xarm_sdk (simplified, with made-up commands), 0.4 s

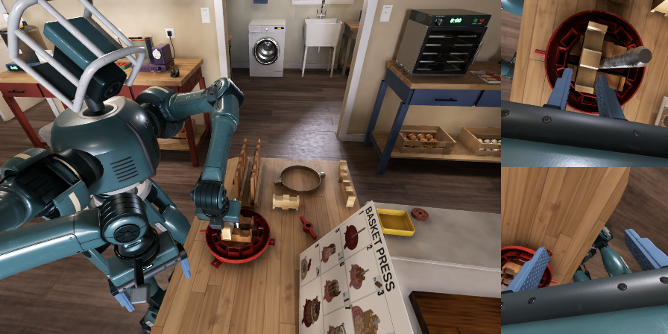R 385 -272 1003, 1 1 -100, -57 -82 -1, 106. L 393 -9 923, -11 41 -90, 96 27 0, 33. Base. Camera 665 -440 1504, -31 73 -61, 93 38 -2
right.set_servo_cartesian([385.2, -272.1, 1003.5, -179.3, -0.3, -34.5])
right.set_gripper_position(816)
left.set_servo_cartesian([393.5, -8.6, 923.0, 179.9, -25.4, 105.5])
left.set_gripper_position(259)
base.move(0.0, 0.0, 0.0)

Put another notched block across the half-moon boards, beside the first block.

right.set_servo_cartesian([384.9, -272.0, 1003.3, -179.3, -0.3, -34.5])
left.set_servo_cartesian([347.3, 11.6, 947.5, 179.8, -23.2, 108.6])
left.set_gripper_position(568)
base.move(-0.2, 0.0, 0.0)
